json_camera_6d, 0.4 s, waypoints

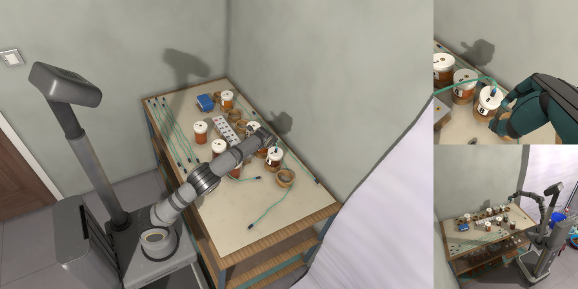R 222 7 1252, -21 44 87, 86 -33 38, 15, tips 13 20 104, 13 58 105, 6 36 62. Base. Camera 1187, 0 -68 -73
{"arm": {"position": [0.222, 0.007, 1.252], "rotation": [-0.456, -0.835, 0.307, 0.864, -0.332, 0.378], "gripper": 0.015, "thumb": [0.013, 0.020, 0.104], "index": [0.013, 0.058, 0.105], "middle": [0.006, 0.036, 0.062]}, "base": [0.000, 0.000, 0.000]}

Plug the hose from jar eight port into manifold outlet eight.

{"arm": {"position": [0.209, 0.026, 1.229], "rotation": [-0.790, -0.458, 0.409, 0.613, -0.564, 0.552], "gripper": 0.014, "thumb": [0.013, 0.020, 0.104], "index": [0.013, 0.059, 0.105], "middle": [0.006, 0.037, 0.062]}, "base": [0.000, 0.000, 0.000]}
